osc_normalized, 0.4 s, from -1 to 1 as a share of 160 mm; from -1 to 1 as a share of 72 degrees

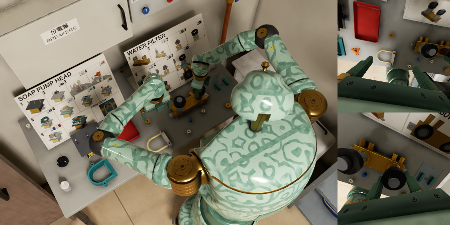R 477 -97 93, -1 -1 -100, 64 -77 0, 57. L 424 152 190, 0 0 -100, 0 -100 0, 110. Base. Camera -229 424 1502, 42 -21 -88, -49 -87 -2

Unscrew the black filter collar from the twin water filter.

[-0.002, -0.013, -0.009, -0.005, -0.001, 0.006, 0.15, 0.000, 0.000, 0.000, 0.000, 0.000, 0.000, -1.00, 0.000, 0.000, 0.000]
